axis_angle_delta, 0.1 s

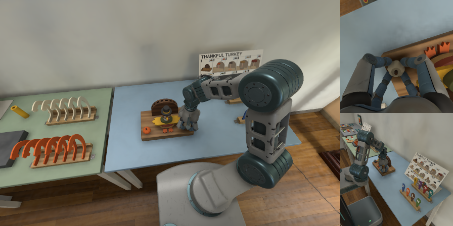R 403 3 66, 0 0 -100, 89 46 0, 38, tips 0 -29 157, 27 0 157, 0 28 157, -27 0 157. Base. Head -7 54. Camera 13 153 742, 58 -8 -81, -13 -99 0

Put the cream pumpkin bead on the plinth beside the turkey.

position: -0.1 0.0 -0.2; rotation: 0.98 -0.08 -0.18 0.1; gripper: 2.4; thumb: 0.0 0.0 0.0; index: -0.1 0.0 0.0; middle: 0.0 -0.1 -0.1; ring: 0.1 0.0 0.0
base: 0.0 0.0 0.0
